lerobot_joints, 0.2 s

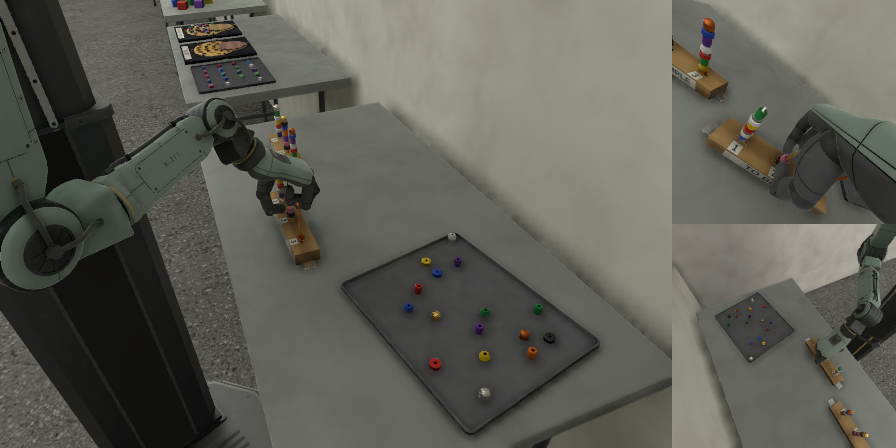R joints -112 -14 109 -27 -69 49, 9 379 44, 0 0 -100, 40 92 0, 9, tips 22 35 129, 24 74 131, 8 53 78, -13 51 69. Torso joints 772. Base. Camera 635 -65 594, -59 53 -61, 69 73 -3
{"j1.pos": -111.7, "j2.pos": -14.4, "j3.pos": 109.2, "j4.pos": -27.3, "j5.pos": -69.2, "j6.pos": 48.9, "grip.pos": 8, "thumb_x.pos": 22.4, "thumb_y.pos": 35.1, "thumb_z.pos": 128.6, "index_x.pos": 23.7, "index_y.pos": 73.9, "index_z.pos": 130.7, "middle_x.pos": 8.1, "middle_y.pos": 53.3, "middle_z.pos": 78.2, "ring_x.pos": -13.3, "ring_y.pos": 51.0, "ring_z.pos": 68.7, "t1.pos": 771.7, "forward.pos": 0.0, "left.pos": 0.0, "turn_left.pos": 0.0}

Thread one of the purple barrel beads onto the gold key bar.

{"j1.pos": -111.7, "j2.pos": -14.4, "j3.pos": 110.4, "j4.pos": -27.1, "j5.pos": -70.2, "j6.pos": 48.4, "grip.pos": 8, "thumb_x.pos": 22.4, "thumb_y.pos": 35.8, "thumb_z.pos": 128.5, "index_x.pos": 23.4, "index_y.pos": 73.7, "index_z.pos": 130.5, "middle_x.pos": 8.1, "middle_y.pos": 53.3, "middle_z.pos": 78.1, "ring_x.pos": -13.2, "ring_y.pos": 50.5, "ring_z.pos": 69.1, "t1.pos": 771.8, "forward.pos": 0.0, "left.pos": 0.0, "turn_left.pos": 0.0}
